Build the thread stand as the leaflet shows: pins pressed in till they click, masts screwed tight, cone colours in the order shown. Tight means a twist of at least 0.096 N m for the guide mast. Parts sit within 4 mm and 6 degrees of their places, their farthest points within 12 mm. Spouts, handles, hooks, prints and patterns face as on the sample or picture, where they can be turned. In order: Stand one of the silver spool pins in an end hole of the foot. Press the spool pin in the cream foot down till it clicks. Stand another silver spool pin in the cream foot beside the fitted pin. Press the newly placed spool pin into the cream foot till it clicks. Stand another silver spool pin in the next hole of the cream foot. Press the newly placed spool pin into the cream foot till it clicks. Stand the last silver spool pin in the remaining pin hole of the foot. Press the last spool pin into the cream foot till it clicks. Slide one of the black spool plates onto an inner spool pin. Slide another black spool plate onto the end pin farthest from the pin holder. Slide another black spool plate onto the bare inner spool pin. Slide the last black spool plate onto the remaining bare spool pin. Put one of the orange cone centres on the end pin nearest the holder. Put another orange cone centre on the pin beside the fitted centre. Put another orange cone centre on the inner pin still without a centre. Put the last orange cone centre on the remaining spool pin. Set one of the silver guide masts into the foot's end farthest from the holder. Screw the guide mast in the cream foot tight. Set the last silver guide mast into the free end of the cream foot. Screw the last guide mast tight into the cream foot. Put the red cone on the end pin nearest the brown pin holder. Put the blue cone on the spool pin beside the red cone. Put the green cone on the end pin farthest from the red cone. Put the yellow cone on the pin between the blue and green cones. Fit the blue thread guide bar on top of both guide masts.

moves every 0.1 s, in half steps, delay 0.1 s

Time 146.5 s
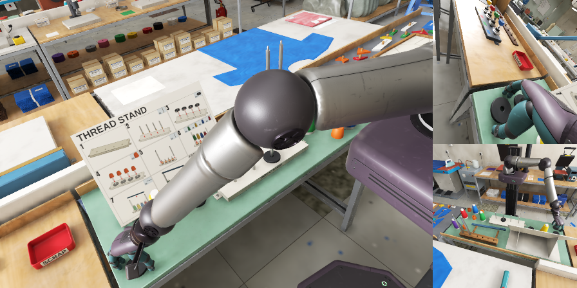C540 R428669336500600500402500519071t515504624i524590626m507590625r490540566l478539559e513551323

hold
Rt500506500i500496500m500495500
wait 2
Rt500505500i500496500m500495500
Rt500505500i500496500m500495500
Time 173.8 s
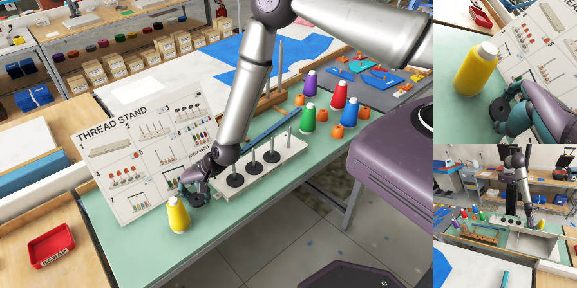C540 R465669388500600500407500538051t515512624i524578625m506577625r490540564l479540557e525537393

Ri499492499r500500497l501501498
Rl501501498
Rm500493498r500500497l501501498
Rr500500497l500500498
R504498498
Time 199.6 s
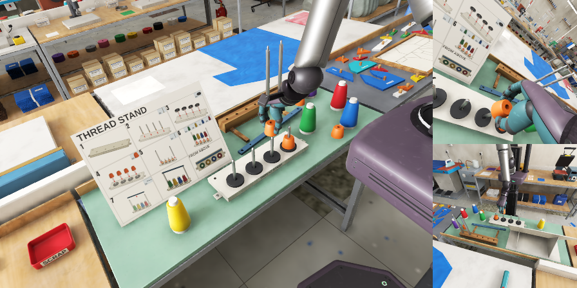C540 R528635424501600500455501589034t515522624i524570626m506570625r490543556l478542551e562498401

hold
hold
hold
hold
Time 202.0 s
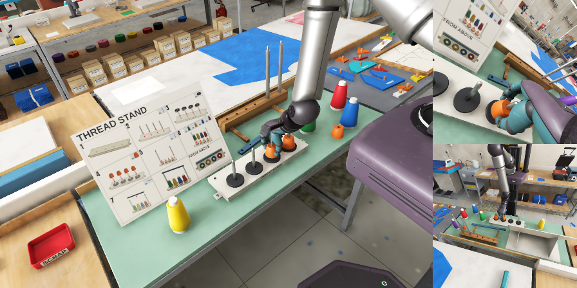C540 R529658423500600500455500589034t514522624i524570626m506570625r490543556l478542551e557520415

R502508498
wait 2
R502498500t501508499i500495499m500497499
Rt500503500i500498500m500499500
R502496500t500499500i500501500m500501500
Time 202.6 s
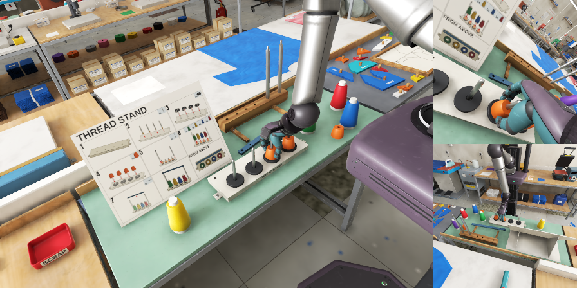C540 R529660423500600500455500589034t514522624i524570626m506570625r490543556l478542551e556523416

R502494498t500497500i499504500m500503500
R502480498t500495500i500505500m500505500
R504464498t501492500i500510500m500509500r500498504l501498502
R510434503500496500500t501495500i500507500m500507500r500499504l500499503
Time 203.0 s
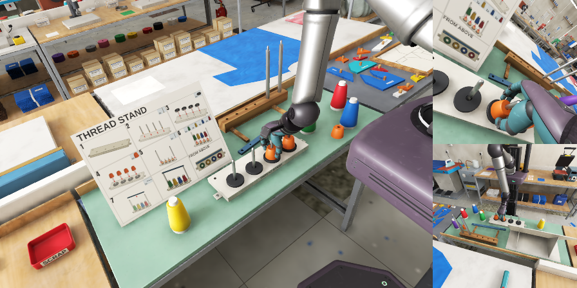C540 R529659423500600500455500589040t514518625i524573626m506573625r490543556l478542551e556522416

R520412507500492500500r500498507l501498506
R545402519500482500500l500499503
R571412528500472500500r500500504l501498503
R594436537500462500500r500500502l500499503e650440506
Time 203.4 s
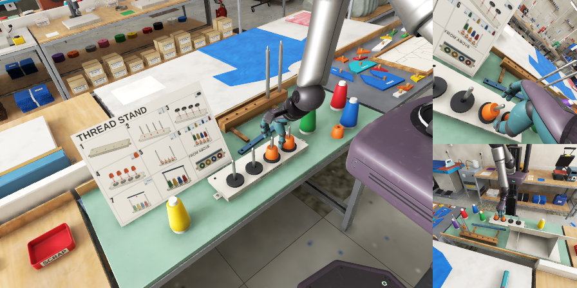C540 R531646425500600500451500587052t515513625i524580626m506580625r490540562l479540556e563508411

R604460542500458500500r500500502e671468520
R608476544500456500500r500500502e685490520
R606484544500454500500l500500501e696504511
R600486540500458502500r500500501e696516497
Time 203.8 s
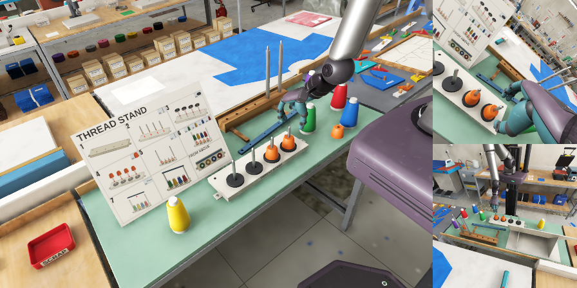C540 R548637432500600500432500573052t515513625i524580626m506580625r490541565l478539559e590500413

R592488535500462502500e695530483
R584490531498466500500
R578492530500468500500
R574490532500470500500e734626433
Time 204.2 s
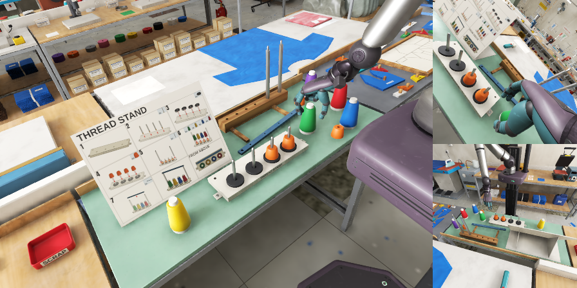C540 R564635438500600499416500554052t515513625i524580626m506580625r490541566l478539559e624504411

R578490536502470500500
R588494539502464500500
R596510539502460500500
R594542537500460502500
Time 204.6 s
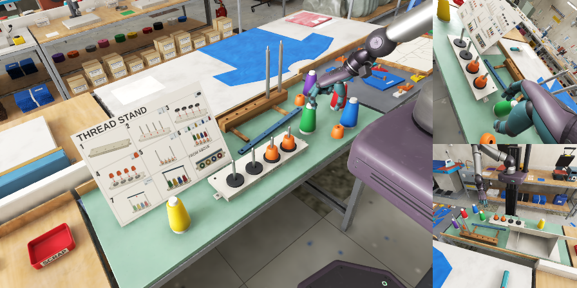C540 R577634444501600500407501537052t515513625i524580626m506580625r490541566l478539559e661527398

R578572530500466502500
R553596519498476500500
R530598510500486498500
R512580501
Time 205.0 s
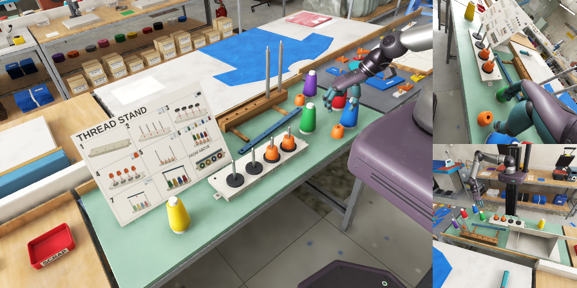C540 R592644451499600500401499517052t515513625i524580626m506580625r490541566l478539559e672552391

R502554498e498542504
R500526498e498526502
R498510498e500512500
hold
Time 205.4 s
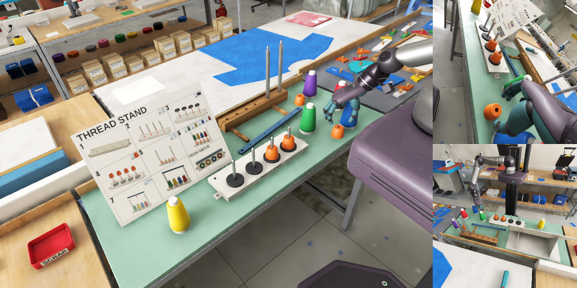C540 R593655451500600500401500514052t515513625i524580626m506580625r490541566l478539559e672561392

hold
hold
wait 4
R496498498
hold
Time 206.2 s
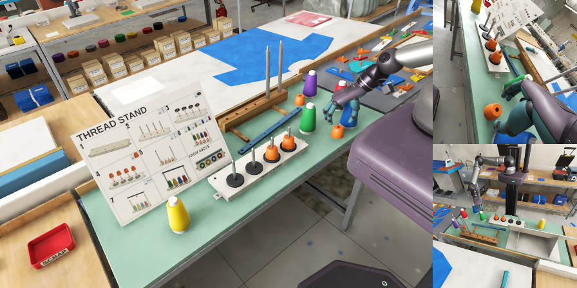C540 R593656451500600500401500515052t515513625i524580626m506580625r490541566l478539559e672561393

hold
hold
R500512496
R500528496500498502500
R500544496
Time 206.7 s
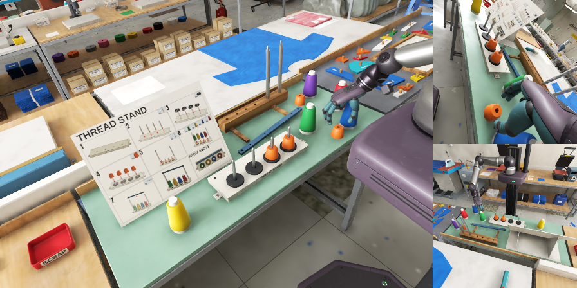C540 R593656451500600500401500515052t515513625i524580626m506580625r490541566l478539559e671561393

R498552498
R498548498
R498538498
R500520498
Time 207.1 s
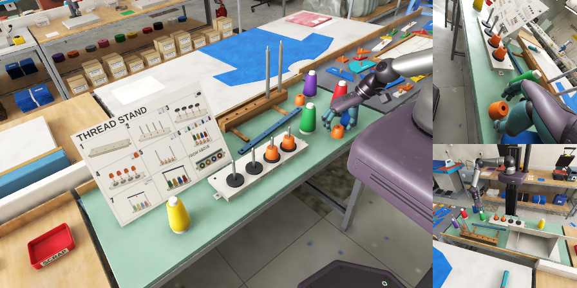C540 R593664451499600500401499514052t515513625i524580626m506580625r490541566l478539559e671567394

hold
hold
hold
Rt500505500i500494500m500495500
hold
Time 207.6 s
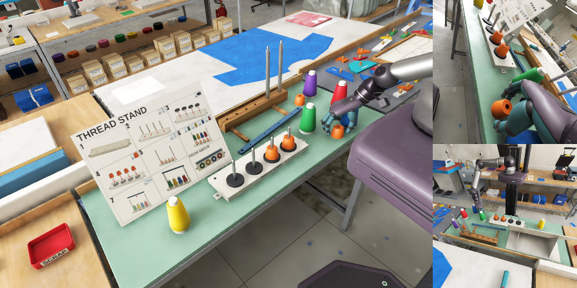C540 R593667451499600500401499514052t515513625i524580626m506580625r490541566l478539559e670569394

Rt500505500i500494500m500495500
Rt500505500i500493500m500495500
Rt500504500i500493500m500495500
Rt500504500i500493500m500495500
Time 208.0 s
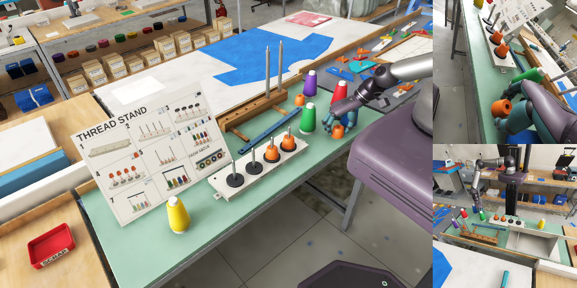C540 R593667451499600500401499514040t515519625i524573626m506574625r490541566l478539559e670569394

Rt500500499i500498499m500495500
Rm500495500
Rt500502500i500496499m500499500
Rt500508499i500494499m500499499r500500499
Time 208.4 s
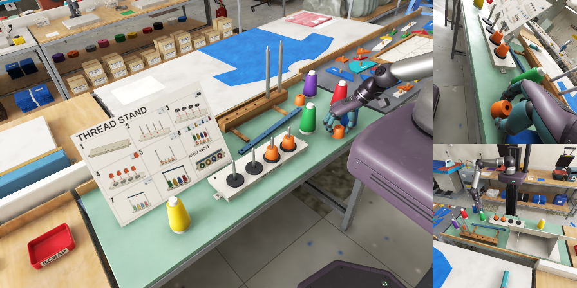C540 R593667451500600500401500514036t515518624i524569626m506569626r490541566l478539559e670569394

Rt501513498i499493499m500498498r500500497l501501498
Rt501514498m500497499
Ri499493499m500496499r500500497l501501497
Rr500500497
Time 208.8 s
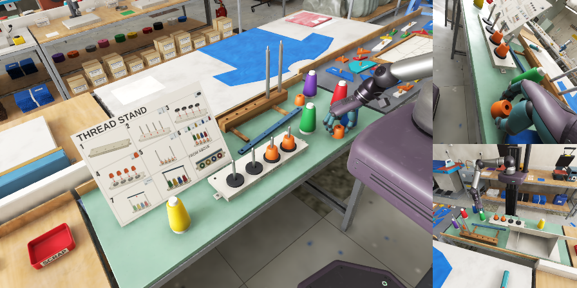C540 R593667451499600500401499514033t515520624i524568626m506569625r490541564l479539558e670569394

Ri499491498l500500498
Rr500500497l500500498
Rt502512498l500500498
Rr500500497l500501498
R498496498t502513498l500501498
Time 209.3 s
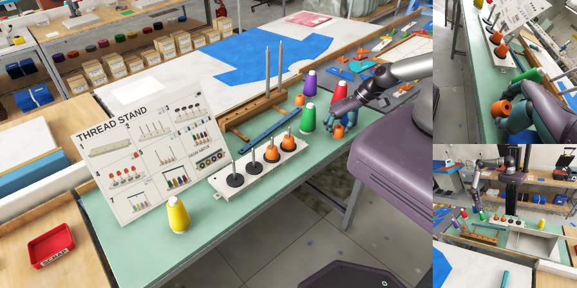C540 R593667451499600500401499514033t515520625i524568626m506569625r490541560l479540554e670569394

R498482498
R494464496r499501498l500501498
R483438481500502500500
R464422462500504500500e508428494
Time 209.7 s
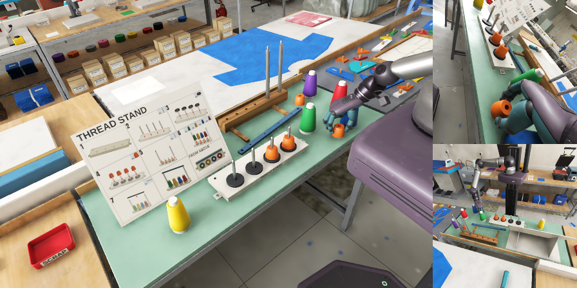C540 R593664451500600500401500514033t515520625i524568626m507569625r490541558l478541552e670567394

R439424436500506500500r500502499e498410506
R420436419500508500500e483400521
R407448413500510500500e453388547
R401454414500510500500e420368570
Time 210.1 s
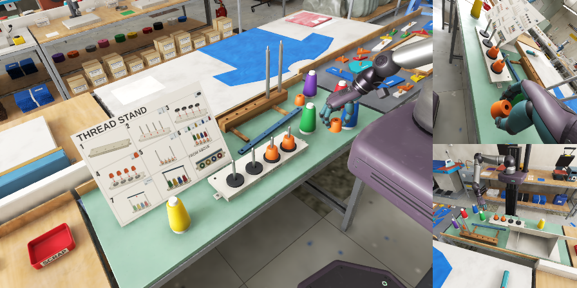C540 R584652442500600500401500517033t515520625i524568626m507569625r490543556l478542551e670553395

R398456422500510500500
R398458428498508500500
R396456434498508502500e271332581
R389454440500510502500e261360551
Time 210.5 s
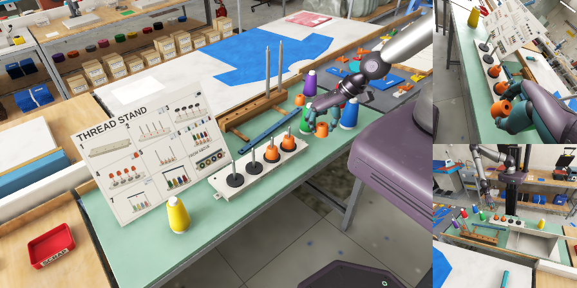C540 R567645428500600500403500522033t515520625i524568626m507569625r490543556l478542551e650526409

R383452447502512502500e275390519
R378452453502512500500e298416495
R376452459502510500500
R374452463500508500500
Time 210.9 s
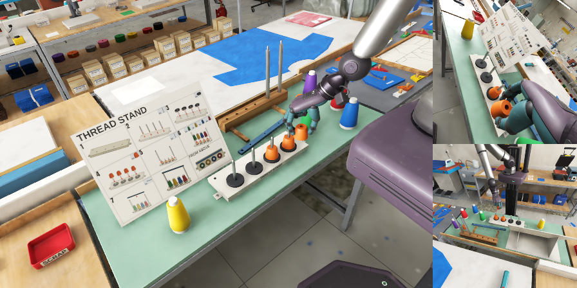C540 R547637419500600500404500529033t515520625i524568626m507569625r490543556l478542551e610504415

R373454471500508500500
R371456477500510500500
R383480483500510500500
R401514486500508500500
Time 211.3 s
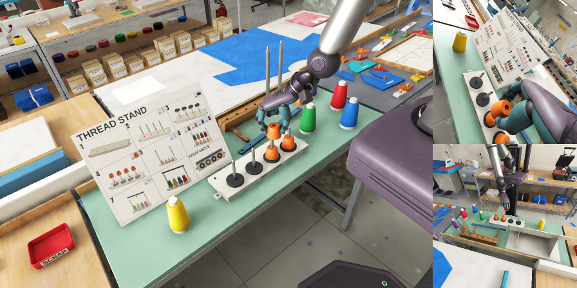C540 R525629414500600500406500534033t515520625i524568626m507569625r490543556l478542551e585495407

R434542492
R468550496
R492536500
hold
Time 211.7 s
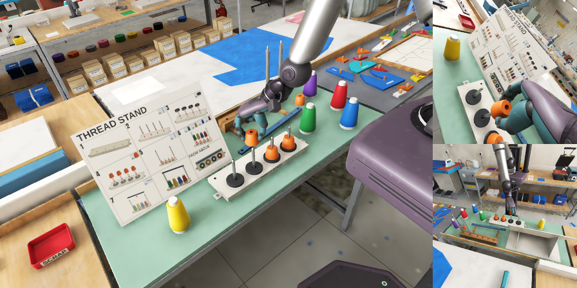C540 R511633412500600500407500537033t515520625i524568626m507569625r490543556l478542551e568499405

R504504498502500502500t503513498i498491498
hold
hold
R502498500
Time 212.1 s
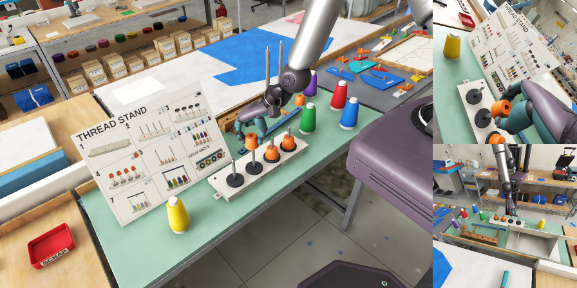C540 R511636412500600500407500537033t516520625i524568626m506568625r490543556l478542551e567501407

hold
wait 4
R504498500t500513497i499490497
hold
hold
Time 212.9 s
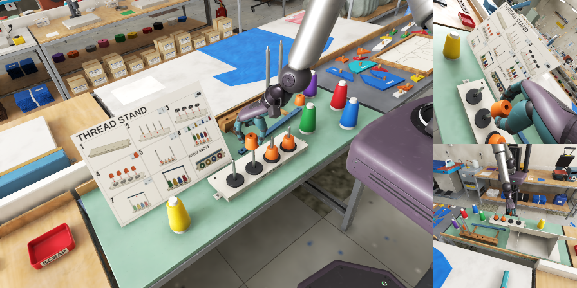C540 R511636412500600500407500537033t516520625i524568626m506568625r490543556l478542551e567501407

R504498498
hold
hold
R504508498
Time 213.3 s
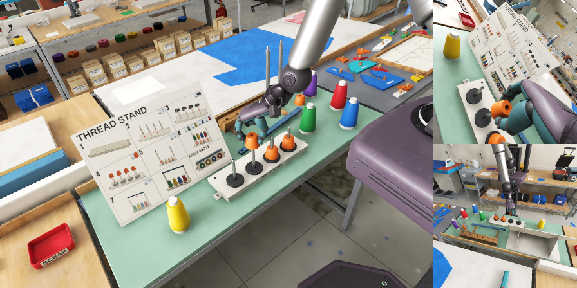C540 R511636412500600500407500537033t515520624i524568626m506568625r490543556l478542551e567501407

R506520496
R506530496
R504534498
R504540498
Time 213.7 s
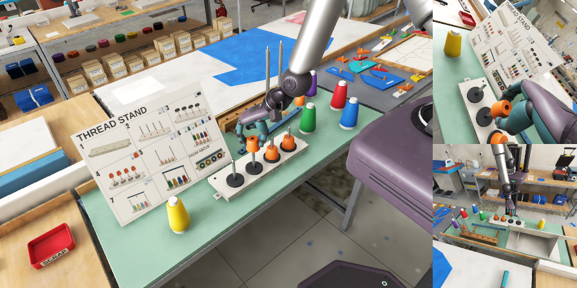C540 R512639412500600500407500537033t515520624i524568626m506568625r490543556l478542551e566503409

R502548498
R502562498t503513498m500497499
R502572498
R504568498
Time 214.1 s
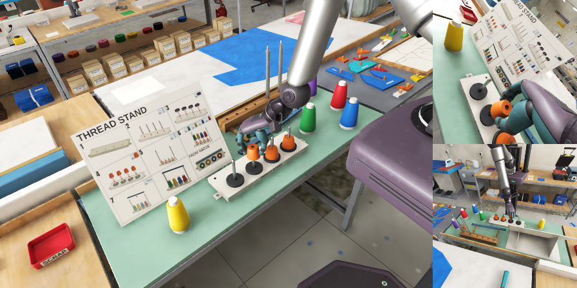C540 R512649412500600500407500537033t515520624i524568626m506568625r490543556l478542551e562511413

R504554498
R502538498
R502528498
R502516498
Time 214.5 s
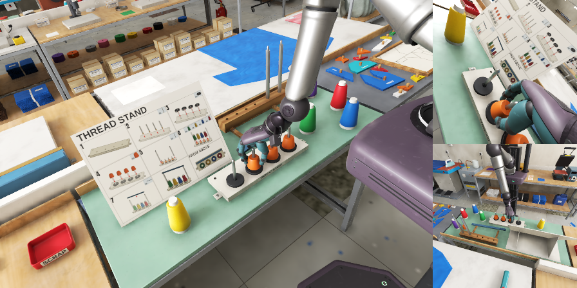C540 R512658412500600500407500537033t516520625i524568626m507568625r490543556l478542551e559521417

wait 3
Rt501506499i499495499m500499500
R502498500t500499500i500499500m500499500
R502496500t500498500i500502500m500502500
R502492498t500496500i500504500m500504500
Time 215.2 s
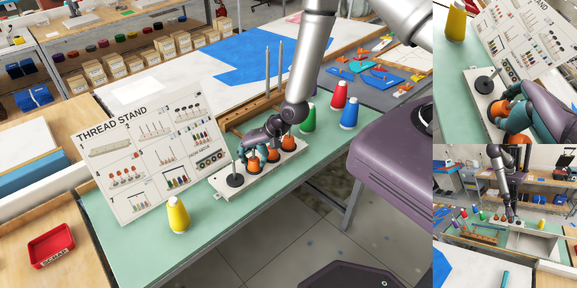C540 R512660412500600500407500537034t515519625i524568626m507569625r490543556l478542551e558523418

R502480498t500491500i500513500m500512500r500499502l500499501
R502462500t500494500i500511500m500510500r500497503l500499504
R506432506t500498500r500498506l500499503
R511406513i500501500r500499504l501499505
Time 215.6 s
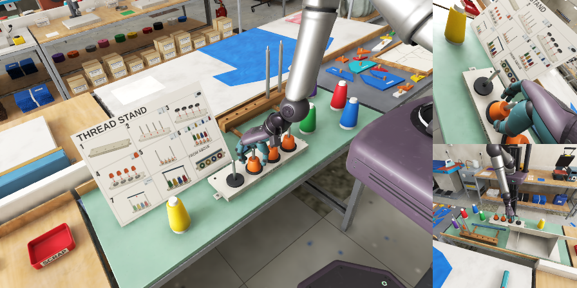C540 R512657412500600500407499537052t515512625i524579626m507578625r490542558l478541553e559521417

R522392531l501499504
R537396552r500500502l500500503
R552418577500498500500r500500502l500500502
R563442596r500500502
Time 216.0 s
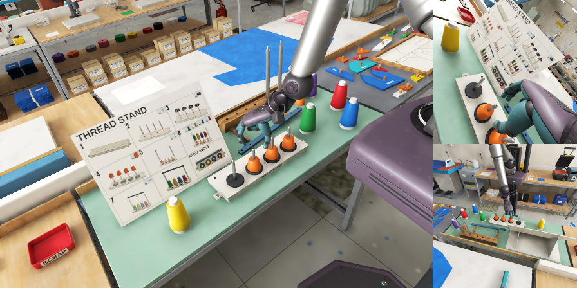C540 R515640416499600501407499537052t515513625i524580626m507580625r490540562l478540558e570505412

R568472608498496500500r500500502
R572490614r500500502
R572504614500496500500r500500502l501499501
R574508614
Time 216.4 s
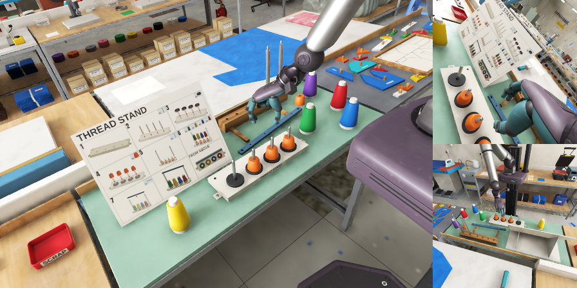C540 R525633434500600500406500535052t515513625i524580626m507580625r490540565l478540559e595505417

R572508612
R574508614500498500500e635598518
R572508612e616600511
R572508612500496500500e596600505
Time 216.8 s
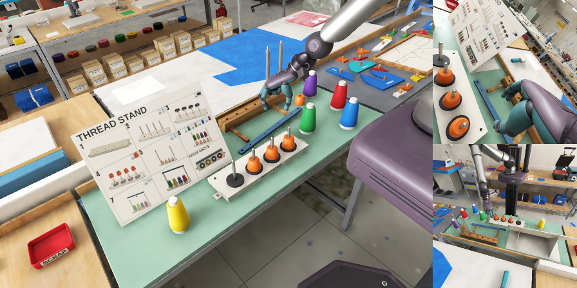C540 R538635454500600500406500534052t515513625i524580626m507580625r490540566l479539560e620519422

R570508612
R570510612500496500500
R570510612
R570510610500496500500
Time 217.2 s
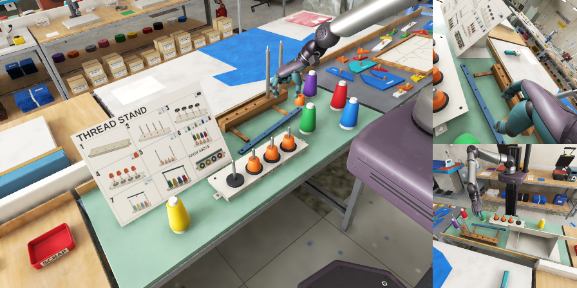C540 R550636474500600500405500532052t515513625i524580626m507580625r490540566l479539560e635536423

R570508612
R570510610
R566520608502498500500
R562536602
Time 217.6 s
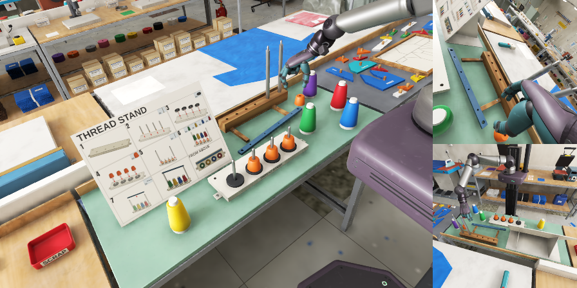C540 R563638494500600499405500530052t515513625i524580626m507580625r490540566l479539560e637550424

R548562577500498500500
R533582552
R517578525
R507558510
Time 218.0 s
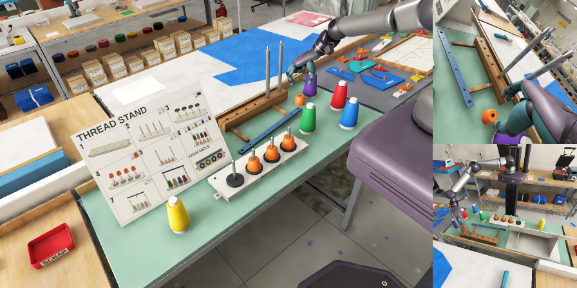C540 R572648509500600499404500529052t515513625i524580626m507580625r490540566l479539560e629564428

R502530500
hold
R500502498
hold
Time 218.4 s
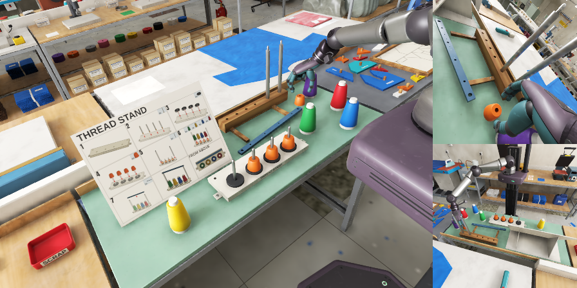C540 R573655511500600499404500529052t515513625i524580626m507580625r490540566l479539560e626570429

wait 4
R498498496
R496498496
hold
hold
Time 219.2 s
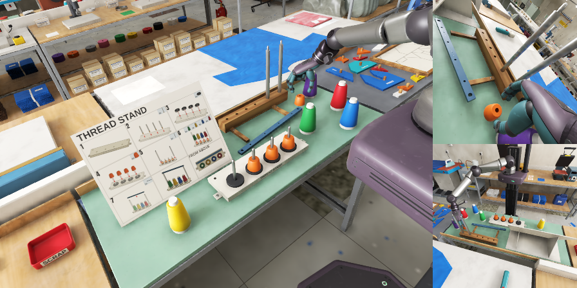C540 R573656510500600499404500529052t515513625i524580626m507580625r490540566l479539560e626570429

hold
R500510496502498500500
R500524496
R498542496
R498548498
